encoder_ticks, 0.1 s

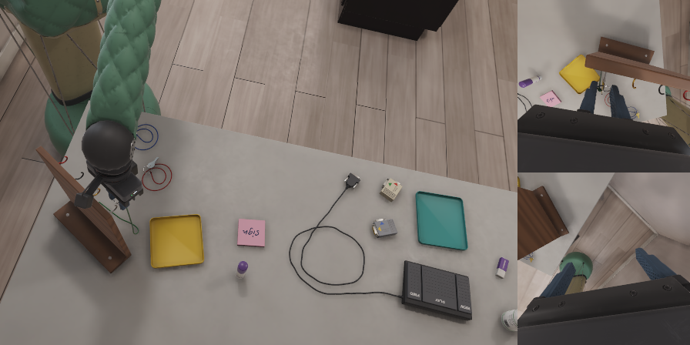R joints -7 116 16 100 117 -92 17, 635 -622 400, 0 0 -100, 0 -100 0, 110. L joints 130 -14 -139 67 -21 62 144, 833 -284 268, 2 -10 -99, -99 -13 0, 24. Torso joints 586. Camera 1225 -375 1151, -26 38 -89, 65 75 13
1964,3372,2233,3191,3376,998,2237,110,3522,1885,466,2805,1805,2754,3682,24,586

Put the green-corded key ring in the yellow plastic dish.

1964,3373,2234,3191,3377,999,2238,110,3522,1906,497,2801,1755,2807,3704,19,586
